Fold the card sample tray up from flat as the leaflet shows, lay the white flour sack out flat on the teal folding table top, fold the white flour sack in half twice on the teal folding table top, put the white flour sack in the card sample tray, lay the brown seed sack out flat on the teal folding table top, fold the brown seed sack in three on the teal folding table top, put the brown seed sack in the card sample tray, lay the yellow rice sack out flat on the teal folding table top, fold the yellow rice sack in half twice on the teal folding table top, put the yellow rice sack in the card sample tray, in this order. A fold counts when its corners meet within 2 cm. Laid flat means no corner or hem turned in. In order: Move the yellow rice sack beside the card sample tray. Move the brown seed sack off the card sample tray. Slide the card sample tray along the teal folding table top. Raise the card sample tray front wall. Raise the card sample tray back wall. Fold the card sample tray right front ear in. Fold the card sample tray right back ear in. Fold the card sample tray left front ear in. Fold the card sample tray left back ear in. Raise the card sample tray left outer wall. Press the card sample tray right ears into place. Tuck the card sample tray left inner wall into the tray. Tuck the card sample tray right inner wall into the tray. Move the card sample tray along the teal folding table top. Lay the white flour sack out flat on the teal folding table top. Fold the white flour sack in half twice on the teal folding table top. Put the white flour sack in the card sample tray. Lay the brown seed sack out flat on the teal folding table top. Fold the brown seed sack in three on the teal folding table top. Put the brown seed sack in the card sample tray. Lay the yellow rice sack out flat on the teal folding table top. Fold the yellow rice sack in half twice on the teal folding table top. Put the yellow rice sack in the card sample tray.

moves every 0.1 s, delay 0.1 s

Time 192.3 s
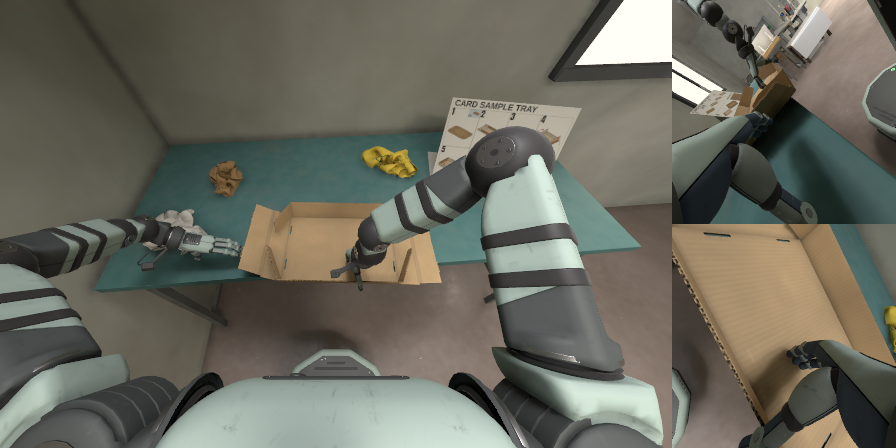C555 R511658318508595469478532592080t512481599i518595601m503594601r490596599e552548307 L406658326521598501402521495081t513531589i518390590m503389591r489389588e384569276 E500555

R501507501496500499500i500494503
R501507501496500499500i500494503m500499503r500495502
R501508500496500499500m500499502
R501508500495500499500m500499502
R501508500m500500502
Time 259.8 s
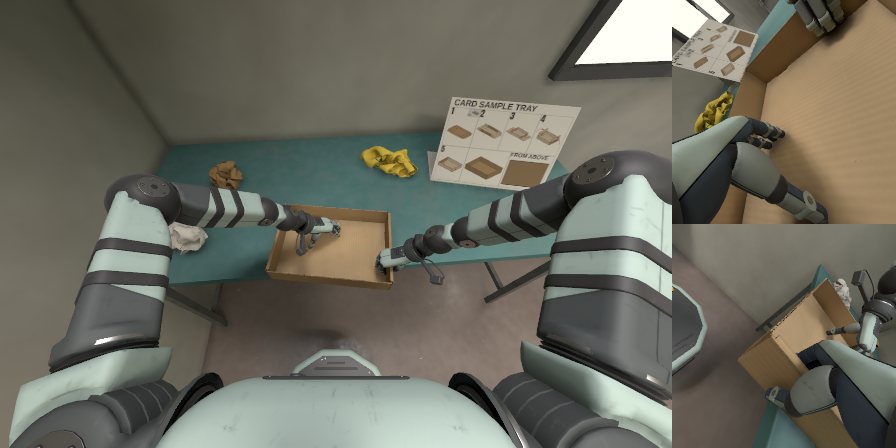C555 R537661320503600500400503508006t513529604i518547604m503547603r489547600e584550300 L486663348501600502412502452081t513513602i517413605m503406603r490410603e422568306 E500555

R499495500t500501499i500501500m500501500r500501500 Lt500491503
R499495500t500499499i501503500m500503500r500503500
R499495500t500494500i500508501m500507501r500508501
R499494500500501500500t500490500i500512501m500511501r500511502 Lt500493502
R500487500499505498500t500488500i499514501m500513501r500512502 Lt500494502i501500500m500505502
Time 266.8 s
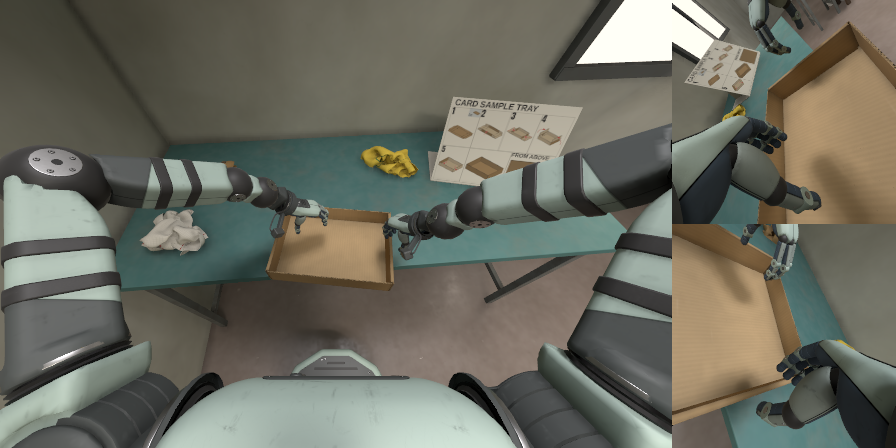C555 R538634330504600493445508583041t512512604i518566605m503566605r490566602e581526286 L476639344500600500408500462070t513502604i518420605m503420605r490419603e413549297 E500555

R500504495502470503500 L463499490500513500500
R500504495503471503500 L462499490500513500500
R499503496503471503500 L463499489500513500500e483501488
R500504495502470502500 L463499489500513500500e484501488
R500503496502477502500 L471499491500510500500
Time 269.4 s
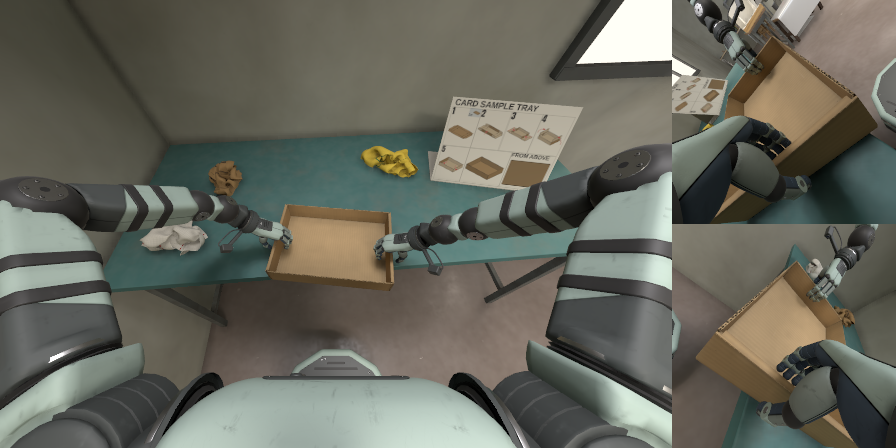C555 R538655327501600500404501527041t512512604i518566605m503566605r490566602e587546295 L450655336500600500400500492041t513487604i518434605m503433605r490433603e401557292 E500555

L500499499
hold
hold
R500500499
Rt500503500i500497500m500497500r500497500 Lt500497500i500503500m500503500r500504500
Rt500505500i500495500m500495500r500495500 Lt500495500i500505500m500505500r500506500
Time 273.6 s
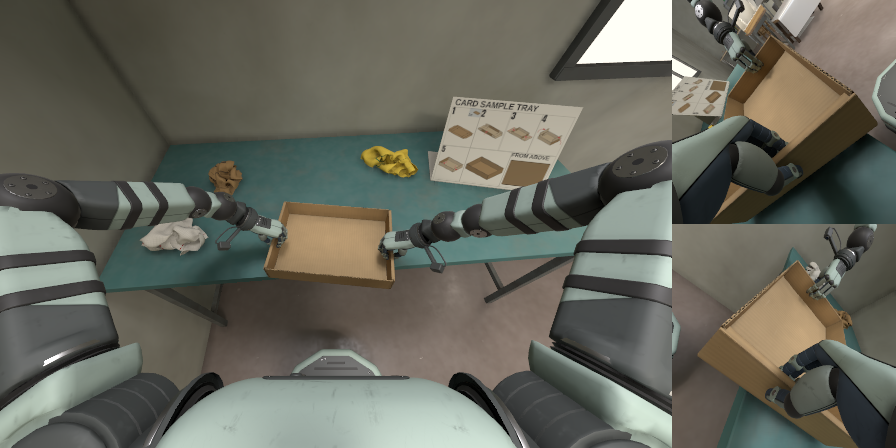C555 R538651327500600500404500526004t512529603i517544605m505547604r490550602e587544294 L450652336500600500400500492004t512472603i518457604m503454605r490451601e400555291 E500555

hold
B500495501
B501486502
B503476503
B504467504
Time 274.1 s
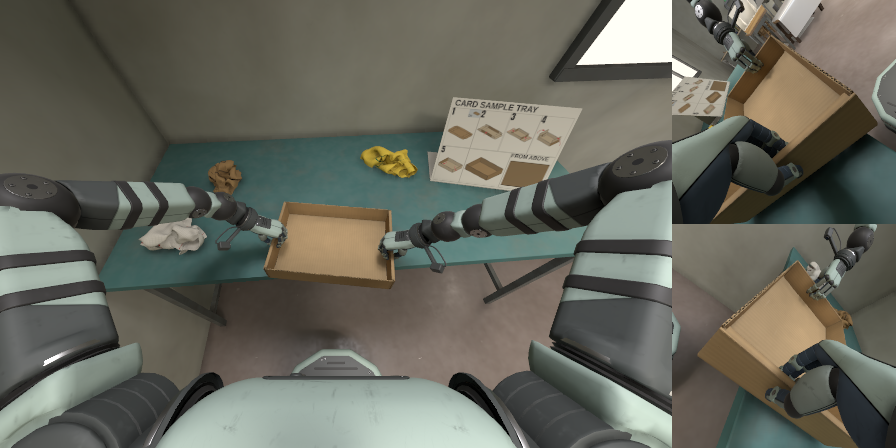C555 R539651327500600500404500526004t512529604i517544605m505547604r490550602e589544294 L451652336501600500400501493004t512472603i518457604m502454605r490451601e402555291 E500555

B504458505
B505451506
B505445507
L501499499500499501500 B506441507
B506437507
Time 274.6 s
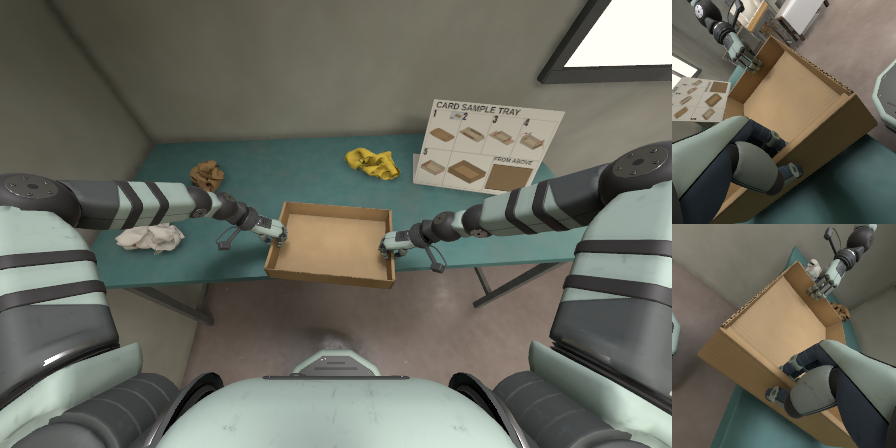C555 R538651327500600500404500526004t512529604i517544605m505547604r490550602e588544294 L450652336500600500400500493004t512472603i518457604m502454605r490451601e401555291 E500555

R501499499 B507435508
Rt508538475i498478487m499489494r500493497 B507435508
B506437508
L500499499 B506440507
Ri498479488m501490495r501492497 Li498521488m502517490 B506445507
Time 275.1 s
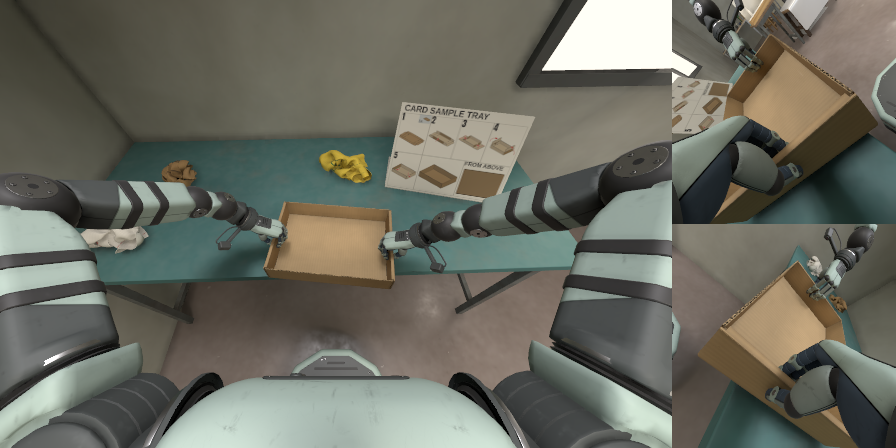C555 R537651327500600500404500526004t512529603i518544605m503547604r489550602e587544294 L450652336500600500400500492004t512472603i518457604m502454605r490451601e400555291 E500555

B505451506
B504457505
B503465504
B502474504
B502485502
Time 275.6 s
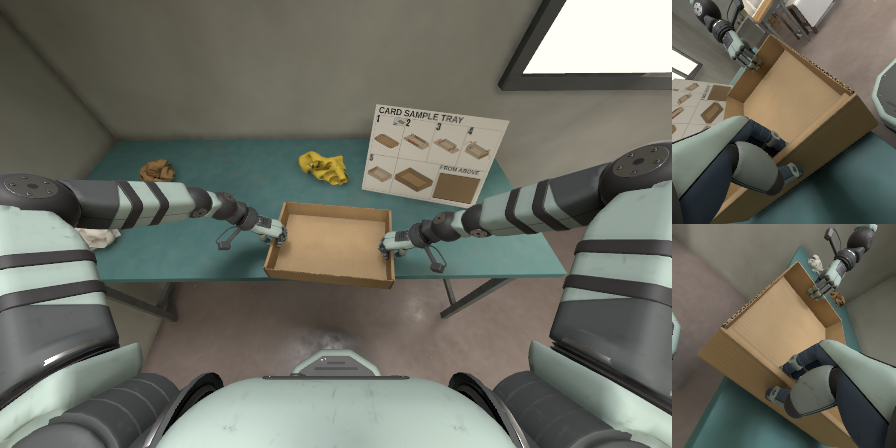C555 R537651327499600500404500526004t512529603i517544605m504547604r489550602e586544294 L450652336499600500400499492004t513472603i518457605m504454605r490451601e400555291 E500555

B501494501
hold
hold
hold
hold
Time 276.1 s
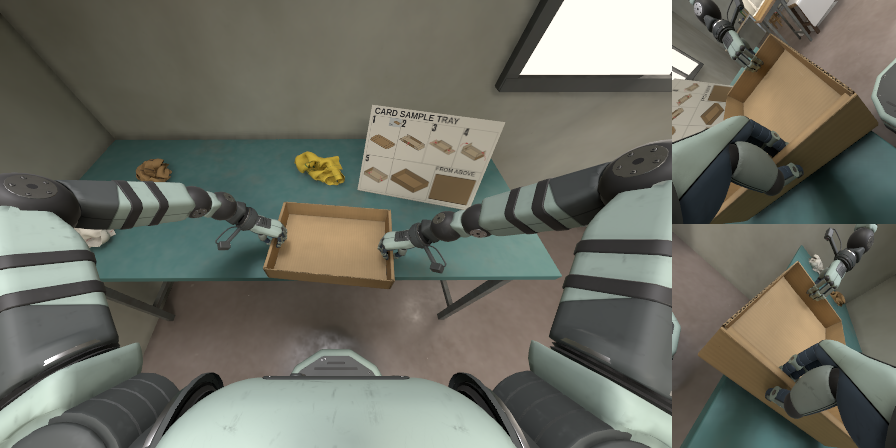C555 R538651327500600500403500526004t512529603i517544605m504547604r489550602e588544294 L450652336500600500400500492004t513472603i518457605m504454605r490451601e401555291 E500555

hold
hold
hold
hold
R508500509500499500500 L508499504500498500500
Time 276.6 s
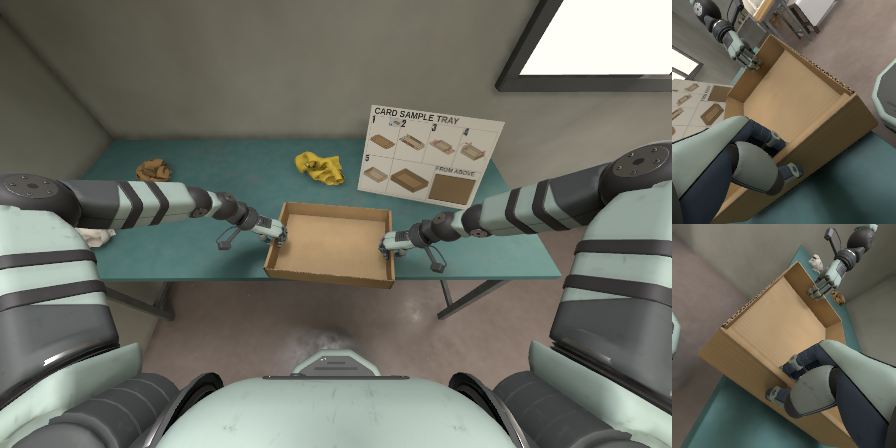C555 R538651327500600500404500526004t512529603i517544605m504547604r489550602e587544294 L450652336500600500400500492004t513472603i518457605m504454605r490451601e401555291 E500555

R517500519500497500500 L517499509500497500500
R521501524500497500500 L522500511500496500500
R520501524501497500500 L522500511500496500500t508462476i498520488m501517489r500504499
R519500523501497500500 L521500511501496500500
R518500522500497500500 L520500510501496500500
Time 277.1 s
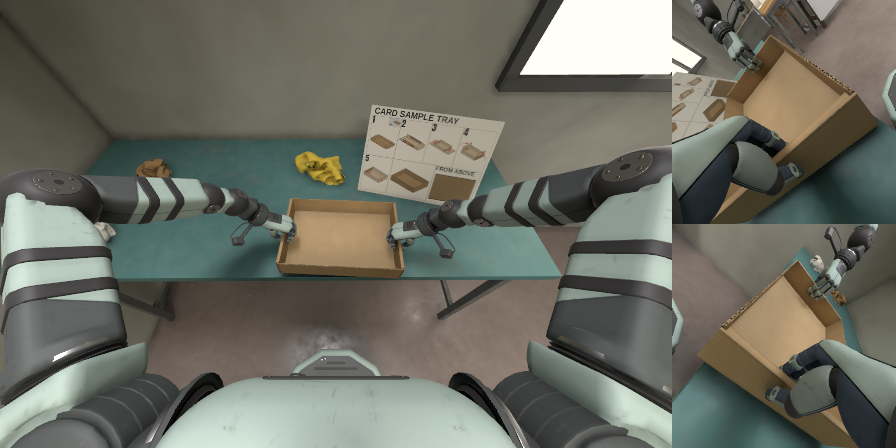C555 R546651337500600500402500521004t512529603i517544605m504547604r489550602e588547295 L458652340500600499401500487004t513472603i518457604m504455605r490451601e405556295 E500555

R516501520500497500500 L519500510501496499500
R514503517 L516502508500496499500
R507506510501499500500 L510505505i498519489r501504499
R501508503 L504508501
R498506499r501491496 L501506499
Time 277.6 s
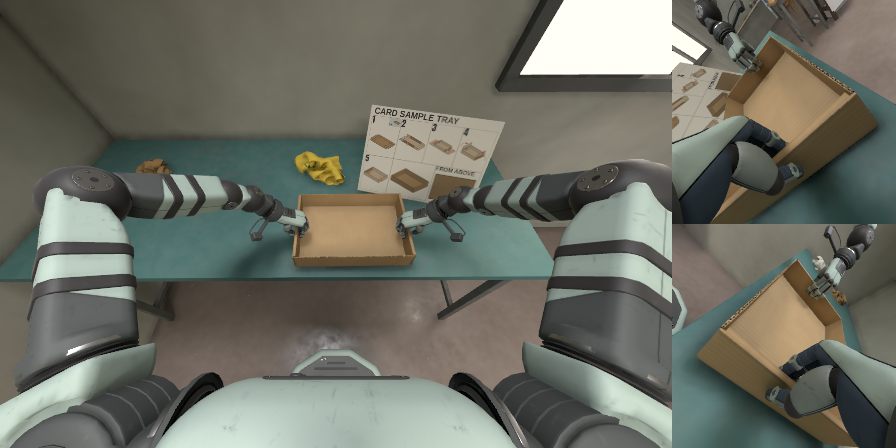C555 R554653347500600500401500516004t512529603i517544605m504547604r489550602e587554297 L466654346500600499402500482004t513472604i518457604m503455605r489452601e411559299 E500555

hold
hold
hold
Rt507532483i499484492m500492496r501493497 Lt506468484i499514493m501513493
Rt502511496i500494498m500497499r500498499 Lt502488497i499505498m500505498r500501500
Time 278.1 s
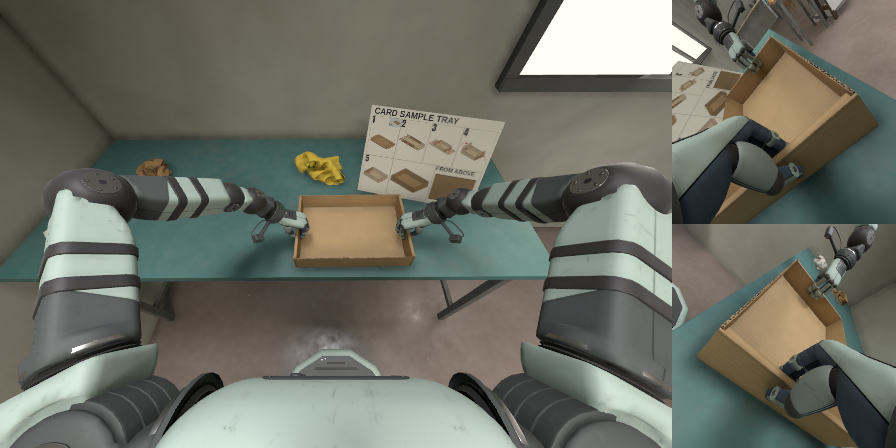C555 R554655347500600500401500516004t512529603i517544605m504547604r489550602e587555298 L466656346500600500402500482004t513472604i518457604m503455605r490452601e412560299 E500555

Rt500499500i500501500m500501500r500501500 Lt500501500i501500500m499500500r500499500
Li501500500m499499500
Ri500501500m500501500r500501500 Li501499500r500499500
R499500499500500500500t500501499i500501500m500501500r500501500 Lt501499499i500499499m500499499r500498500
Rt501499499i500503500m500503500r500503500 Lt501500499i500497500m500497500r500496500
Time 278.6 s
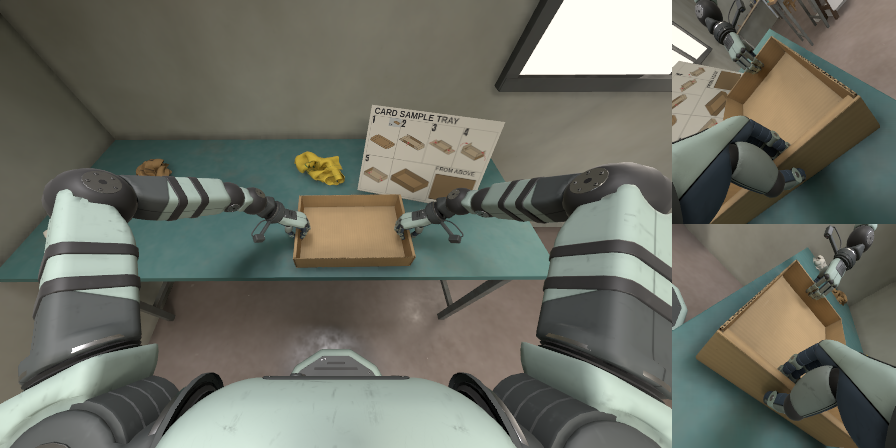C555 R554655347500600500401500516009t512525604i518545605m503548604r489551602e587555298 L466655346500600500402500481009t512476604i518456605m503454605r490451602e412560299 E500555

Rt501496499i500509500m500507500r500507500 Lt501503499i500491500m500492500r500493500
Rt501493500i500512500m500511500r500510500 Lt500507500i500487501m500489500r500490500
Rt501489501i500514501m500512501r500511500 Lt500510500i500486501m500488500r500489501
Ri500512501m500511501r500510500 Lt500510501i500487501m500488501r500488500
Rr500506500 Lt500505500i500491500m500492500r500493500
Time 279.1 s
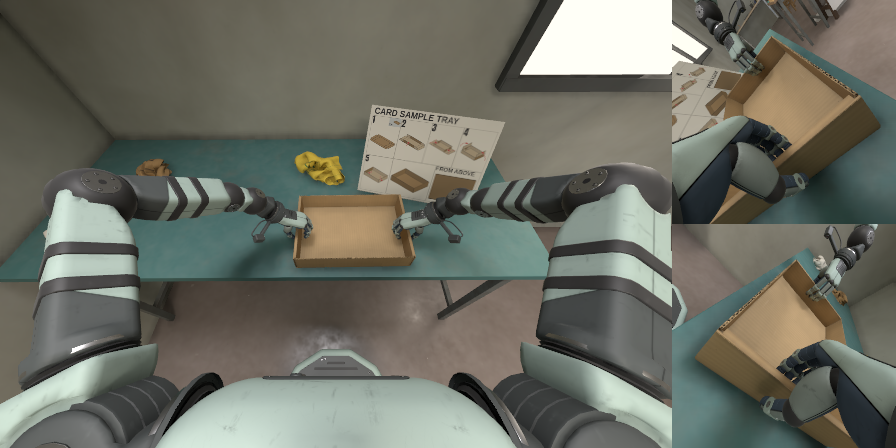C555 R554655347500600500401500516031t513516604i518560605m503561605r489563602e587555298 L467655346500600500402500481031t513484604i518441605m503441605r490438602e412560299 E500555

Ri500504500m500503500r500502500 Lt500501501r500497500
hold
hold
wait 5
R500497499 L500497498
R500485499 L500486498
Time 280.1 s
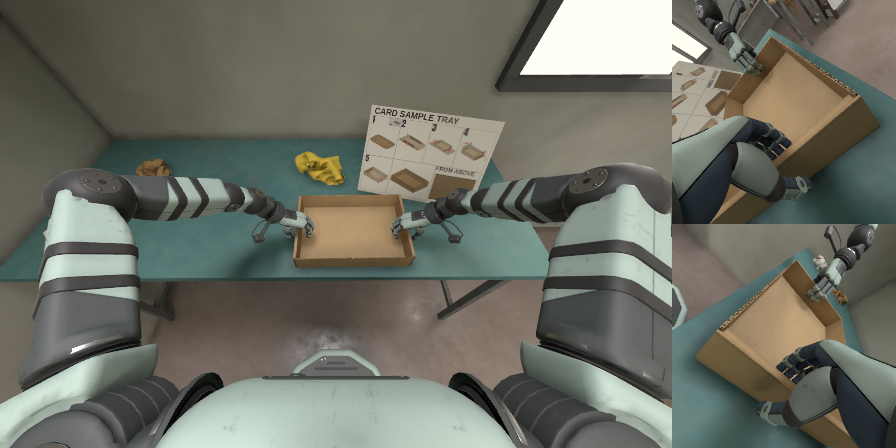C555 R554655347500600500401500516040t513513604i518565606m503565605r489566602e587555298 L466655346500600500402500481040t513487605i518434605m503435605r490434602e412560299 E500555

R500473498 L499474499
R500468497 L498467498
R500469496500502500500 L496468497501499500500
R500471493500511501500 L489472493501490499500e480485483
R499474489502521503500 L481475489501479497500e467489474
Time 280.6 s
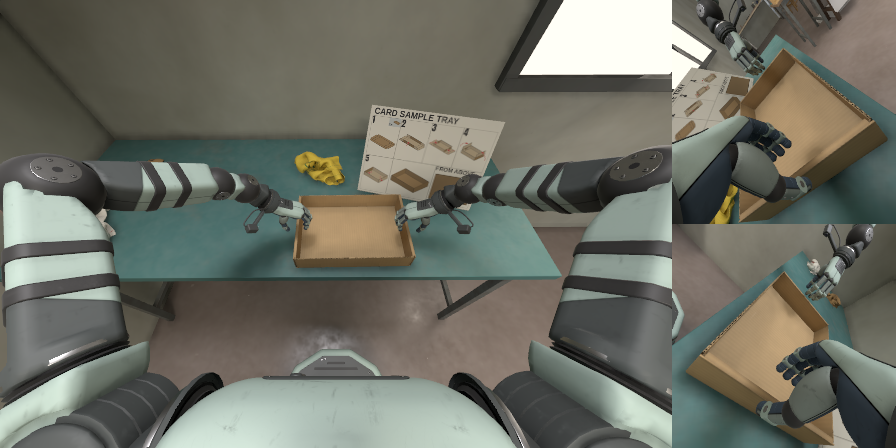C555 R554641346500600501402499519040t513513604i518565606m503565605r489566602e588545294 L465641345500600501402500479040t513487605i518434605m503435605r490434602e409552296 E500555

R498477485503526503500 L475477486502473496500e461492467
R499478483503529503500e521483470 L472478484503472496500
R499478483503530504500 L471479484503471496500
R499479484502529504500 L472479485503471496500
R499480484502529504500 L472479485503471496500
